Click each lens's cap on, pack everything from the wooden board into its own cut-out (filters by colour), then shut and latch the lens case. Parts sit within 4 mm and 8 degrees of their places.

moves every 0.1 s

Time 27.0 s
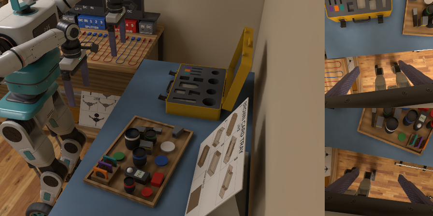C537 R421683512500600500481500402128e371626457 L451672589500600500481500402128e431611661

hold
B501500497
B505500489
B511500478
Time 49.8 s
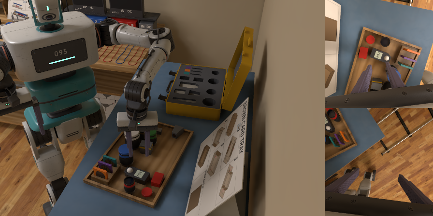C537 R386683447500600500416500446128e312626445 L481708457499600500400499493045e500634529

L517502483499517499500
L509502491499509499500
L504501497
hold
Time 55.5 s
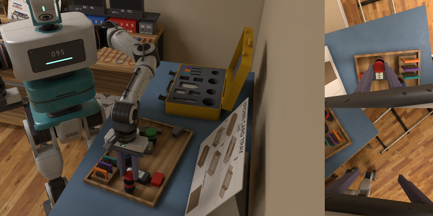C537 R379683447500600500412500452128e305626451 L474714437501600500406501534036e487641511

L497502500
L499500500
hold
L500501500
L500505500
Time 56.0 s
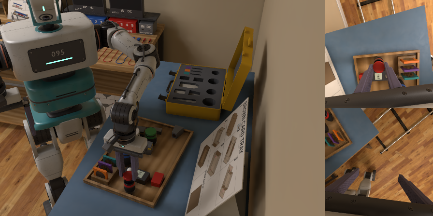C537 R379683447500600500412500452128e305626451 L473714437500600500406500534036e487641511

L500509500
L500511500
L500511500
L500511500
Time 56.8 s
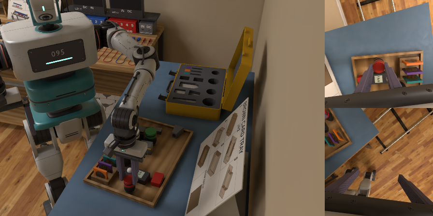C537 R379683447500600500412500452128e305627451 L473719437500600500406500534036e487644511

hold
L500505500
L500500500500500500510
L500499500
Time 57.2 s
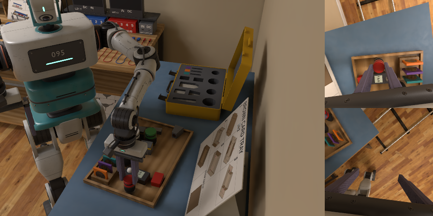C537 R379683447500600500412500452128e305627451 L473719437500600500406500534036e487643511

hold
hold
L500498500
L500491500
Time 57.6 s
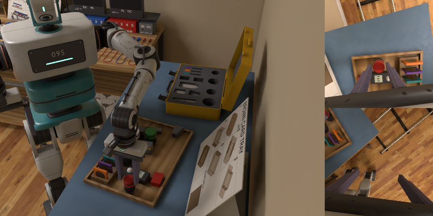C537 R379683447500600500412500452128e305627451 L473718437500600500406500534046e487643511

L500484500500499500504
L500481500500497500500
L500484500501496500500
L500491500
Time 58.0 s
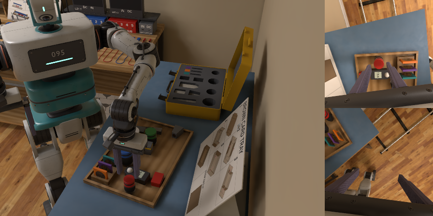C537 R379683447500600500412500452128e305627451 L473711437500600500405500530050e487640511

L500497500
hold
hold
L500510500e500501500
L500520500
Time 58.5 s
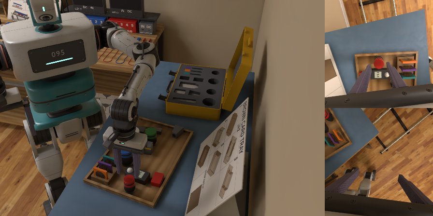C537 R379683447500600500412500452128e305626451 L473711437500600500405500530050e486640511

L500525500
L500524500
L500518500
L500512500499500500500
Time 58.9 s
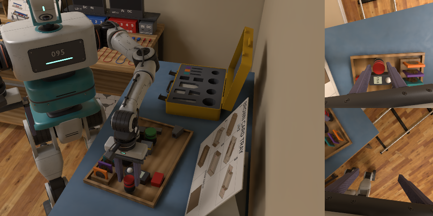C537 R379683447500600500412500452128e305626451 L473722437500600501405500530050e486645510

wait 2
L500500500
L500500500500500500460
L500500500500500500460
L500500500500500500460
hold
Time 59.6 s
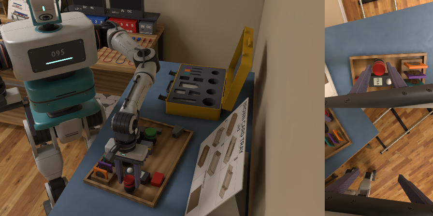C537 R379683447500600500412500452128e305626451 L473723437500600500405500530050e487645511

hold
L500500500500500500490
L500500500500500500490
L500500500500500500490
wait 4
L500483500
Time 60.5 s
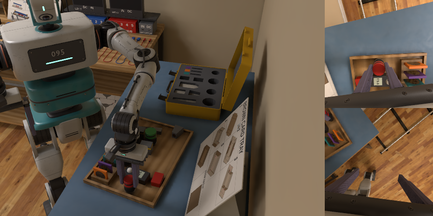C537 R379683447500600500412500452128e305626451 L473723437500600500405500530037e487645511

L501467503500498500500
L509461517500492500500e518474516
L518466533500487500500
L525479547501486501500
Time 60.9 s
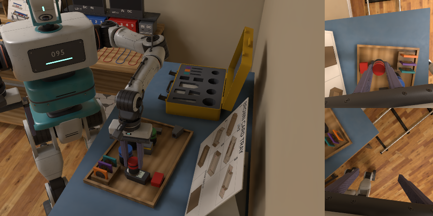C537 R379683447500600500412500452128e305626451 L477709444501600499402501520037e495636518

L528493555501486501500
L530500558501486501500e538494552
L530501558501487501500e532495554
L530500558501487501500e527499555
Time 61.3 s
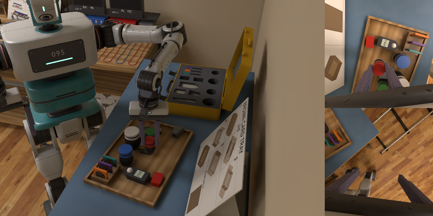C537 R379683447500600500412500452128e305626451 L492707472500600499400500497037e512633541

L530500558502487500500e522502557
L530500558502487500500e517506558
L530501558501487500500e512508560
L530501558501486500500e507509562
